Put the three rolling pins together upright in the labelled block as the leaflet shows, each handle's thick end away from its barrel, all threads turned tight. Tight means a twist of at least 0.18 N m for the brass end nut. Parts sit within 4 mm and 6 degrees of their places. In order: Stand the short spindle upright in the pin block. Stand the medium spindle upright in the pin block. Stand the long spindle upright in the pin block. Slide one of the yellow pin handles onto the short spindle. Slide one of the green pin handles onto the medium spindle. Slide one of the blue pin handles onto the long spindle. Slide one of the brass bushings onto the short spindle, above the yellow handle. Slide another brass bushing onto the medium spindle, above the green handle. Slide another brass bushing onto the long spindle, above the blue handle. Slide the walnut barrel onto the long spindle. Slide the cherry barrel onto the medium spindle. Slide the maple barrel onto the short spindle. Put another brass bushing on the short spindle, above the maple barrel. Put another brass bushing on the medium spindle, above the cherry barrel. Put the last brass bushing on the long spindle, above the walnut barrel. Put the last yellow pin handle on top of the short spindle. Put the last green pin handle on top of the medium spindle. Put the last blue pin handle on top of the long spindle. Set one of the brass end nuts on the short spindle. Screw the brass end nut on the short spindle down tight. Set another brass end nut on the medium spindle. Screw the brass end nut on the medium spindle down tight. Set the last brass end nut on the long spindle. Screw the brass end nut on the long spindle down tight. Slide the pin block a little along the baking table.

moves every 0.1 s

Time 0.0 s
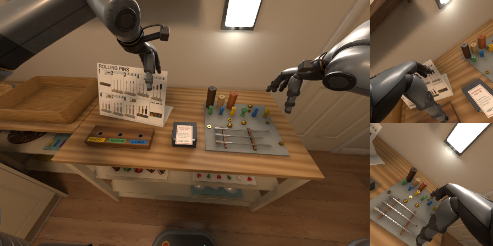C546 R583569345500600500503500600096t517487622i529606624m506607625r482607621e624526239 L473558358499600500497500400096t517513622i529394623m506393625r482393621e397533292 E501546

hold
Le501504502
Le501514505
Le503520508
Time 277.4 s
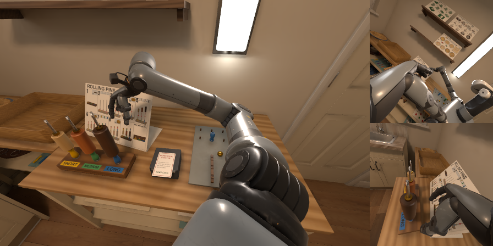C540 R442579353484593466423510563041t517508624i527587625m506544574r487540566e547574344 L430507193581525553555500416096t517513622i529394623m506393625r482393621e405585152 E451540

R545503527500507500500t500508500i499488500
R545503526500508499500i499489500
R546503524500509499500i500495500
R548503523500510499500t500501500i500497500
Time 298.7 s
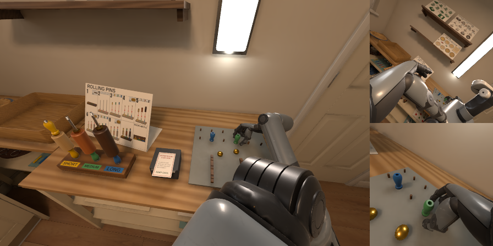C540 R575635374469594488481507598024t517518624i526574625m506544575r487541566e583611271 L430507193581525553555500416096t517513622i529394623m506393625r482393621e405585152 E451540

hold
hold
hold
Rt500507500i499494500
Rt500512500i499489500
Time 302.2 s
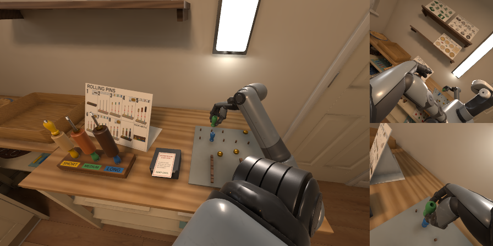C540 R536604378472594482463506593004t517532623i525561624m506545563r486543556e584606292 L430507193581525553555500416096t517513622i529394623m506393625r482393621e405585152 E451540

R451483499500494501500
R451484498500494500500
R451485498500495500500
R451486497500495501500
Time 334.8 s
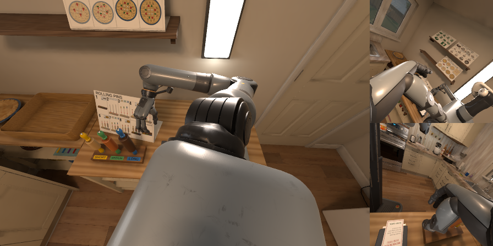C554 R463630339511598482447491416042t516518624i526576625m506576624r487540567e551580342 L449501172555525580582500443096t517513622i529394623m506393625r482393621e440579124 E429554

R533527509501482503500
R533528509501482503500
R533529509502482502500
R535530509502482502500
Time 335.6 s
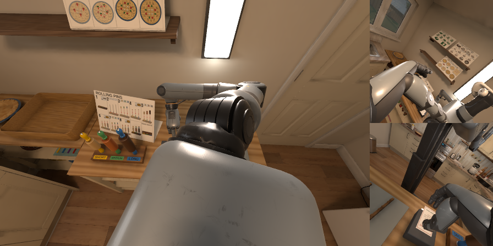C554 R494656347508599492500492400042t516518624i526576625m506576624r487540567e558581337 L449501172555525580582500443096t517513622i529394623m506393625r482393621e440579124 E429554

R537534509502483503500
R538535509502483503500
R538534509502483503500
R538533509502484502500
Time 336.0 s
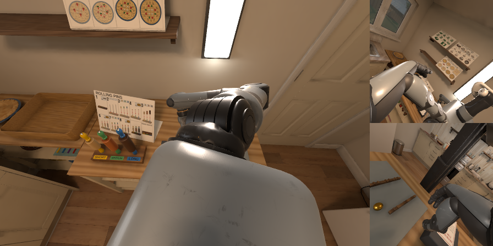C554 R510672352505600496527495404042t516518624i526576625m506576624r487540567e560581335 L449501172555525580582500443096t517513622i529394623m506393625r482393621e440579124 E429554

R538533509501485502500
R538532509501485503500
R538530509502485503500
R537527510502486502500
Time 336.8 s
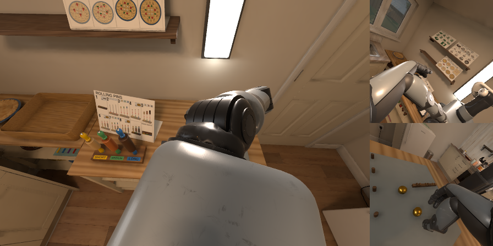C554 R538693359499600499559500419042t516518624i526576625m506576624r487540567e562582332 L449501172555525580582500443096t517513622i529394623m506393625r482393621e440579124 E429554

R501500500
hold
hold
R502508503
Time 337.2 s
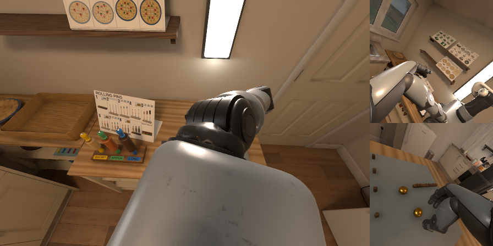C554 R539693359500600500559500419042t516518624i526576625m506576624r487540567e562582332 L449501172555525580582500443096t517513622i529394623m506393625r482393621e440579124 E429554

R504516506
R505518506
R505516504
R505514502
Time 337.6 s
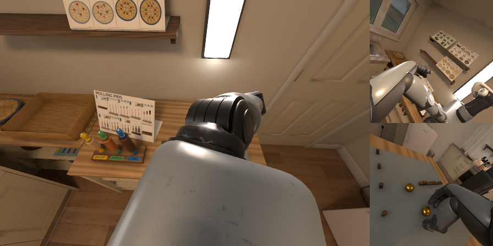C554 R541701361500600500559500419042t516518624i526576625m506576624r487540567e558588331 L449501172555525580582500443096t517513622i529394623m506393625r482393621e440579124 E429554

R504511501
R503506500
R501502500
hold
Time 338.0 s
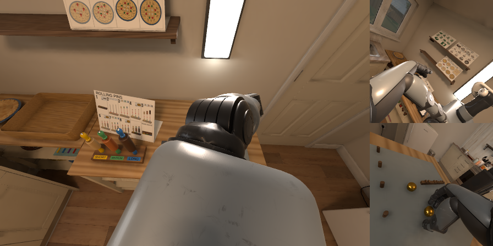C554 R542703362500600500559500419042t516517624i526576625m506576624r487540567e557590331 L449502172555525580582500443096t517513622i529394623m506393625r482393621e440579125 E429554

hold
Rt500503500i500497500m500497500
Rt500509500i499492500m500492500
Rt500512500i499488500m500488500
Rt500512500i499487500m500489500
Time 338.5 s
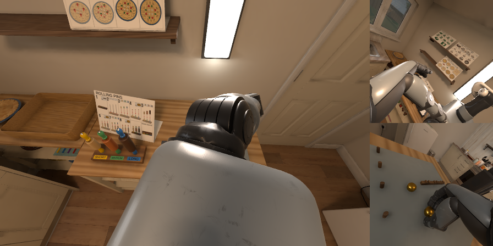C554 R542703362500600500559500419025t516526624i525568625m506566625r487540567e557590331 L449501172555525580582500443096t517513622i529394623m506393625r482393621e440579125 E429554

R500502501500500500500t501502499i500498499m500499499
Rt501506498i500497498m500498498r500500498
Rt502511497i500495498m500496498r500500497
Ri499494499r500500497
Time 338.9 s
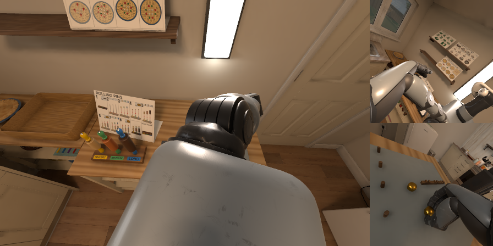C554 R542703362500600500559500419020t516529623i525567624m506564624r487540565e557590331 L449501172555525580582500443096t517513622i529394623m506393625r482393621e440579125 E429554

Ri499494499m500496499r500500497
Rt501510498i499493499m500496499r500500497
Rm500495499r500500497
R500501500t501511497i499493498r500500497
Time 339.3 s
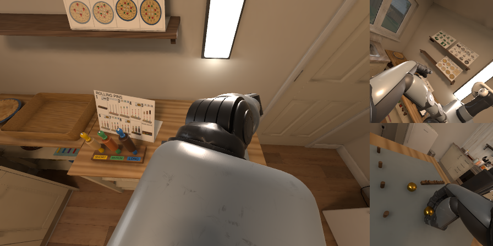C554 R542703362500600500559500419019t517529623i525566625m506563624r487540561e557590331 L449501172555524580582500443096t517513622i529394623m506393625r482393621e440579125 E429554

hold
R500500500r500501497
R500492500
R499481500500501500500t501509498i500494499m500497499r500501498
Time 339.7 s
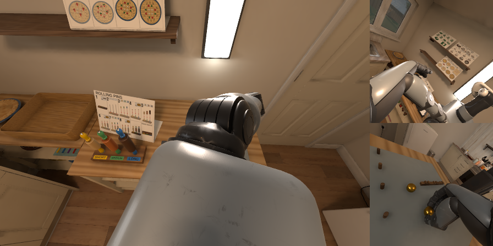C554 R542700361500600500559500419019t516529623i525566624m506563624r487541558e558589331 L449501172555525580582500443096t517513622i529394623m506393625r482393621e440579124 E429554

R494469500500505500500t501507498i500495499m500498499r500501499
R488461499500510500500t501508498m500497499r500501499
R478459498500512500500t501509498i499493499r500501499
R469459498499514500500t501511497m500496498
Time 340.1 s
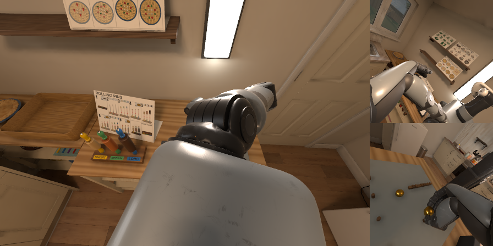C554 R534684361500600501546501411020t516529623i525567625m506564624r486542557e563579332 L449501172555525580582500443096t517513622i529394623m506393625r482393621e440579125 E429554

R463463498499515500500i499493498
R460466499499515500500
R457469499499514500500
R454471499499514500500t502511497e491499509
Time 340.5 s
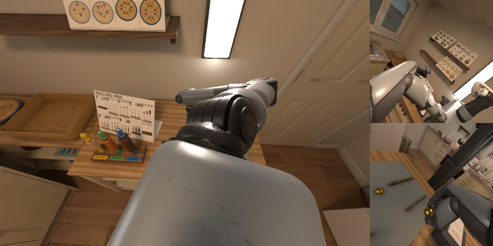C554 R516669360500600500525500403019t516529623i525566625m506563624r486543556e563576334 L449501172555525580582500443096t517513622i529394623m506393625r482393621e440579124 E429554

R453474499500514500500
R454476499500514500500
R452476500499514500500t502509498m500497499
R452478500499514501500t501508498i500494498
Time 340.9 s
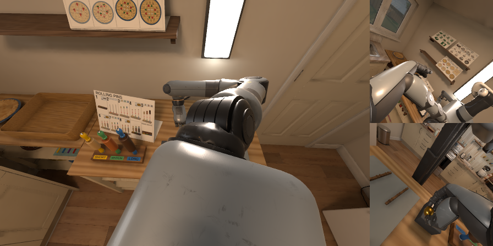C554 R496658360501600500504500400019t516529623i525566625m506563624r486543556e558577338 L449501172555525580582500443096t517513622i529394623m506393625r482393621e440579124 E429554

R452480500500514501500t501507499i500495499m500498500
R451480500500514500500
R451481500500513500500t501508498m500497499
R451483499500513501500t501510497i500494498
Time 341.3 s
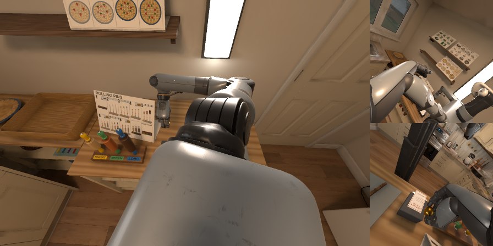C554 R474650360501600500483500401020t516529623i525567625m506564624r486543556e549581343 L449501172555525580582500443096t517513622i529394623m506393625r482393621e440579124 E429554

R450484499500513501500t501508498i500494499e475505510
R450485500500513500500
R450485500500513501500t501509498
R450486499500512501500t501510497i499493498m500496498
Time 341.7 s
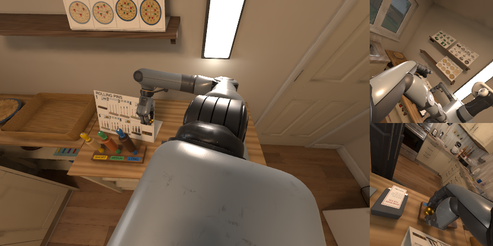C554 R452644360501600500464500407020t516529623i525567625m506564624r486543556e537584347 L449502172555525580582500443096t517513622i529394623m506393625r482393621e440579124 E429554

R450487499500512501500t502511497
R449487499500512501500
R449488498500512501500
R448489498501512501500
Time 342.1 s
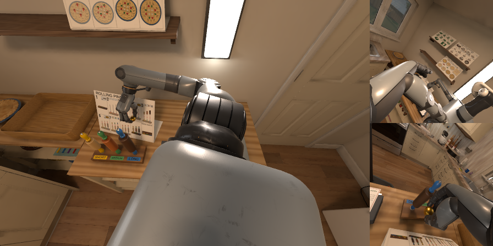C554 R429638360500600500448500415019t517529623i525566625m506563624r486543556e522587349 L449502172555525580582500443096t517513622i529394623m506393625r482393621e440579124 E429554

R448491497501512500500
R449492496500511500500
R448492495500511501500
R448493494501510501500
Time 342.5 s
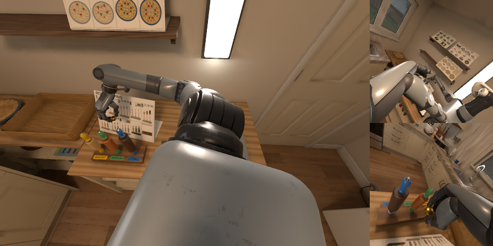C554 R406635358501600499434500425019t517529623i525566625m506563624r486543556e504588348 L449502172555525580582500443096t517513622i529394623m506393625r482393621e440579124 E429554

R449496492501510501500
R449497490501509501500
R450499487501507501500
R450501483501504501500
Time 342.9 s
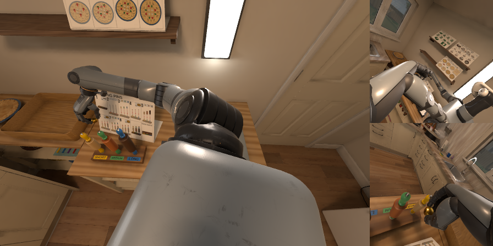C554 R383634353501600500425500433019t517529623i525566625m506563624r486543556e485587344 L449502172555525580582500443096t517513622i529394623m506393625r482393621e440579124 E429554

R454504480500502501500
R461505479
R472505482
R482504486
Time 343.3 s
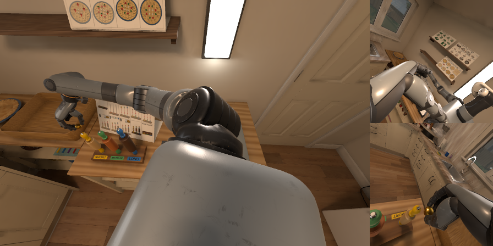C554 R368635345501600499425500434019t517529623i525566625m506563624r486543556e469584336 L449502172555525580582500443096t517513622i529394623m506393625r482393621e441579125 E429554

R493503493
R499501498t500509498m500498500
Rt500507499i500494499
hold
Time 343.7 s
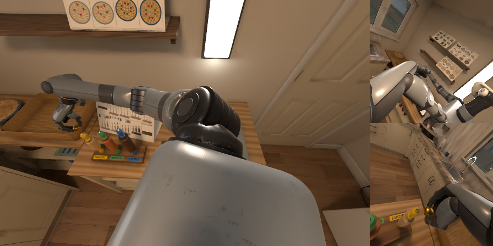C554 R367636343500600500425500434020t516529623i525566625m506564624r486543556e466583334 L449502172555525580582500443096t517513622i529394623m506393625r482393621e440579124 E429554

Ri500495499
Rt502508498
R503500497501500500500
R508501492
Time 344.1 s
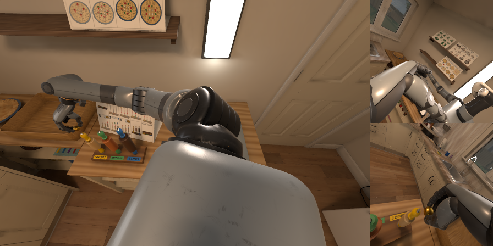C554 R368636343500600501425500434020t516529623i525567625m506564624r486543556e468584334 L449502172555525580582500443096t517513622i529394623m506393625r482393621e441579125 E429554

R510503490
R509504491
R506505495
R502505498500501499500
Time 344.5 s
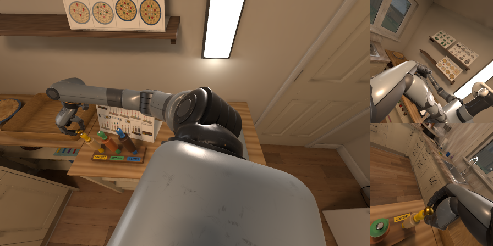C554 R371638340500600501425500434020t516529623i525567625m506564624r486543556e472588336 L449502172555525580582500443096t517513622i529394623m506393625r482393621e440579124 E429554

R500505500500503499500t501509498i500494498m500497499
R499503500500506500500t501510497i500493498
R500503500500510500500t501511497i499492498m500496498
R501503500500513500500
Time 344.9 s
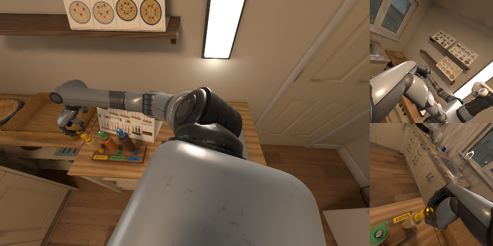C554 R371640340501600501417501444019t516529623i525566625m506563624r486543556e474590336 L449502172555525580582500443096t517513622i529394623m506393625r482393621e441579124 E429554

R501503500500512500500
R501502500500509501500
R500501500500506501500e506502503
hold
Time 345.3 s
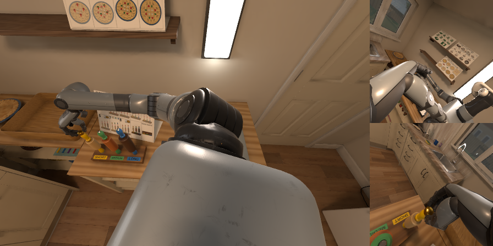C554 R371641340500600501411500454019t516529623i525566625m506563624r486543556e478592336 L449502172555525580582500443096t517513622i529394623m506393625r482393621e440579124 E429554

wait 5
R501499500
hold
hold
hold
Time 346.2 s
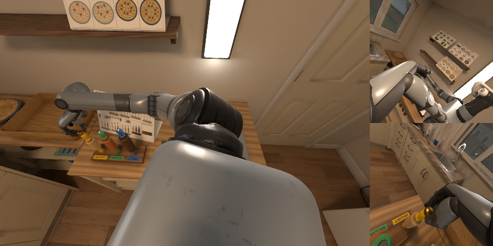C554 R371641340500600500411500454019t516529623i525566625m506563624r486543556e478592336 L449502172555525580582500443096t517513622i529394623m506393625r482393621e440579124 E429554

R500499500500506500500
R500499501500514500500
R501500501501530499500
R502500500501545499500
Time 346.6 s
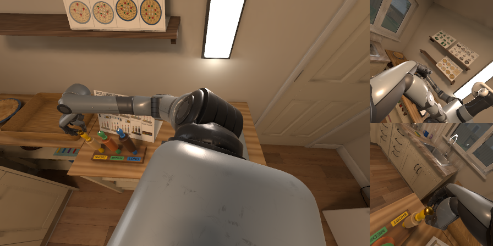C554 R371641340501600501403501477019t516529623i525566625m506563624r486543556e482595336 L449502172555525580582500443096t517513622i529394623m506393625r482393621e441579124 E429554

R502500499500552501500
R501500499500554501500t503511497
R500500500501553500500
R500501500501554500500
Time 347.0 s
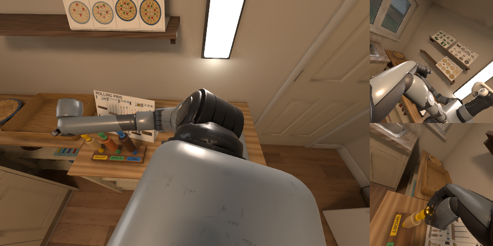C554 R371641340501600500415501553019t516529623i525566625m506563624r486543556e481604326 L449501172555525580582500443096t517513622i529394623m506393625r482393621e440579124 E429554

R500501500501554500500
R501500499501554500500
R501500499501553499500
R501501500501553499500
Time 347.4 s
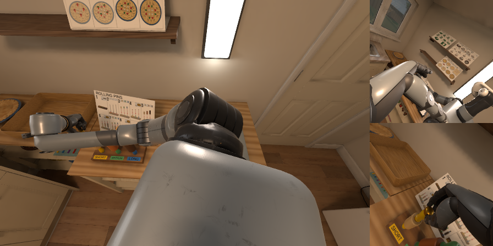C554 R371641340499600500480500598019t516529623i525566625m506563624r486543556e467603312 L449502172555525580582500443096t517513622i529394623m506393625r482393621e440579125 E429554

R501501499501551499500e454467472
R500501498500547499500e455456479
R501501499500532499500
R502500500501514499500
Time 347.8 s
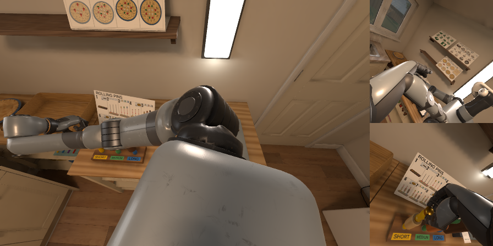C554 R372641340500600501544499590019t516529623i525566625m506563624r486543556e450587303 L449502172555524580582500443096t517513622i529394623m506393625r482393621e441579125 E429554

hold
hold
hold
hold
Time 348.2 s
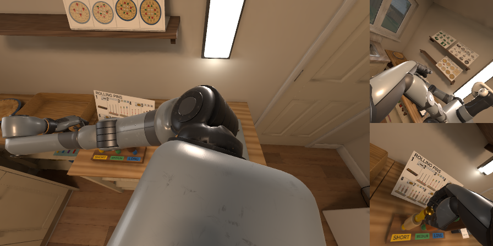C554 R372641340500600501547499588019t516529623i525566625m506563624r486543556e449586302 L449501172555525580582500443096t517513622i529394623m506393625r482393621e440579124 E429554

R500500500500499500500t502510498i500493498m500498500
R500501500500498500500t501505499i500497499m500499500
R501501501500498500500t500499500i500501500m500500499
R501500501499498500500t500499500m500501500
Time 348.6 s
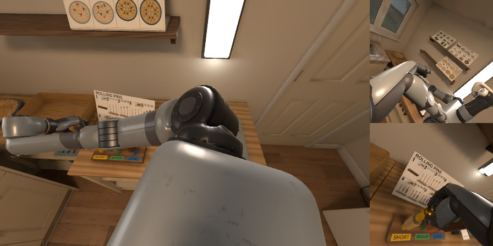C554 R372641340500600501545499589021t516528623i525567625m506564624r486543556e450587302 L449501172555525580582500443096t517513622i529394623m506393625r482393621e440579125 E429554

R500500501499497500500t500498500i500501500m500502500
R499500500500492500500t500498500i500502500m500503500
R500500500500477500500t500496500i500504500m500504500e523523519
R501500501500461500500t500496500m500505500r500499504
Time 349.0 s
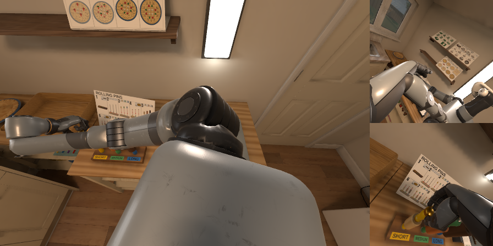C554 R372641340500600501528499596026t516525623i526570625m506567624r486543556e455593307 L449502172555524580582500443096t517513622i529394623m506393625r482393621e441579125 E429554

R502501500500452500500m500504501r500498506
R502500500500450500500t501498500m500503501r500498508
R502499501500449500500e542513535
R500500500499449500500m500501500r500500504
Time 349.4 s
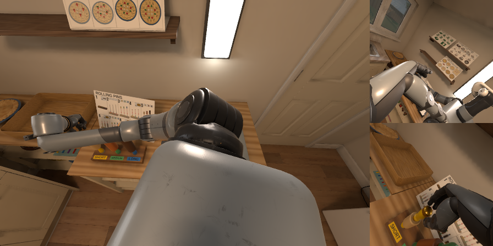C554 R372641340501600501455499589033t517522623i526572625m506571625r487540564e473603320 L449501172555525580582500443096t517513622i529394623m506393625r482393621e440579124 E429554

R499500500499450500500
R500500500499449500500
R500499501499449501500e520485531
R500499501499450501500
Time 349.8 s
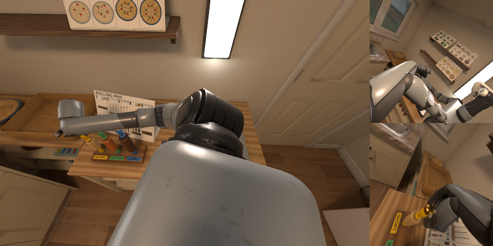C554 R372642340501600501406501533033t517522623i526572625m506571625r487540566e485600333 L449501172555524580582500443096t517513622i529394623m506393625r482393621e440579124 E429554

R500498501499450500500
R499499501499452500500
R498499502499452500500
R498499502498452500500
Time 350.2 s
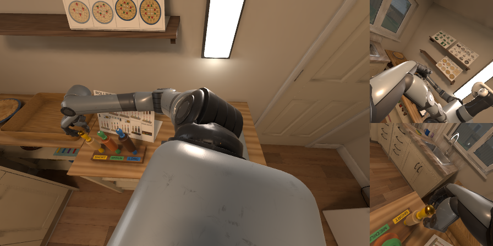C554 R372642340501600502408502460033t517522623i526572625m506571625r487540566e481589340 L449501172555525580582500443096t517513622i529394623m506393625r482393621e440579124 E429554

R498498501498455500500
R498498500499460500500
R498498500499464500500
R499498499499478500500
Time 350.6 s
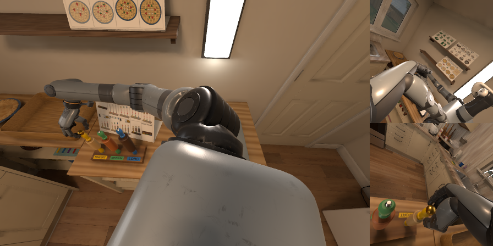C554 R372642340500600501449501414033t517522623i526572625m506571625r487540566e463579334 L449501172555525580582500443096t517513622i529394623m506393625r482393621e440579124 E429554

hold
R501499500500499499500
hold
hold
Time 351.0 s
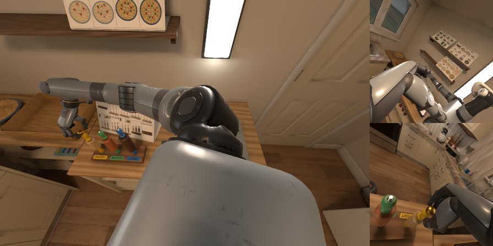C554 R372641340501600501455501411033t517522623i526572625m506572625r487540566e460577332 L449501172555525580582500443096t517513622i529394623m506393625r482393621e440579124 E429554

hold
hold
R499500499
hold
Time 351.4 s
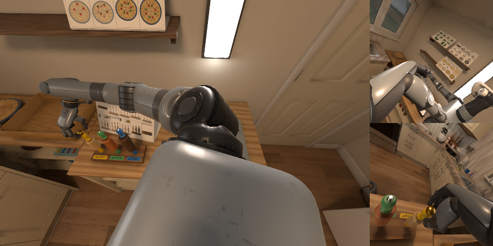C554 R372641340501600501455501411033t517522623i526572625m506572625r487540566e460577331 L449501172555525580582500443096t517513622i529394623m506393625r482393621e440579124 E429554

R500500500
hold
hold
hold
R498500500500501500500t500505500i499494500m500495500
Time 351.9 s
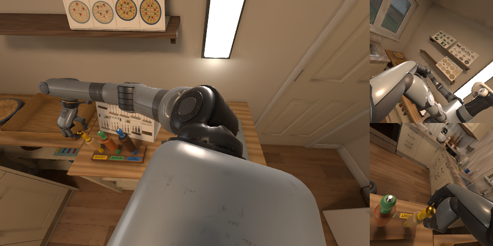C554 R372641340501600501455501411033t517522623i526572625m506572625r487540566e459577331 L449501172555525580582500443096t517513622i529394623m506393625r482393621e440579124 E429554

R497500500500502500500
R498499500500503500500i499494500m500495500
R500499500500504500500t500504500i499494500m500495500
R501500500500506501500m500495500
